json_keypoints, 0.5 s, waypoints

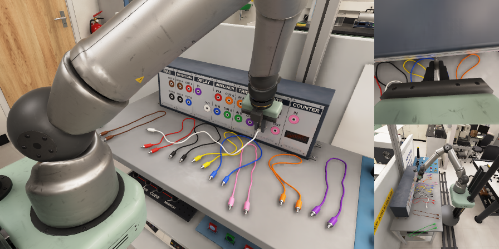R 586 -161 899, 37 0 -93, 0 -100 0, 12. Base. Camera -78 -336 1306, 69 50 -53, 59 -81 1
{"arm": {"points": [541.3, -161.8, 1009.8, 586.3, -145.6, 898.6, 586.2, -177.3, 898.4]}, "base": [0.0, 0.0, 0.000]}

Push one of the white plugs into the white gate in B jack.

{"arm": {"points": [550.9, -161.5, 1009.8, 598.1, -151.0, 899.5, 598.1, -171.1, 899.4]}, "base": [0.0, 0.4, 0.000]}
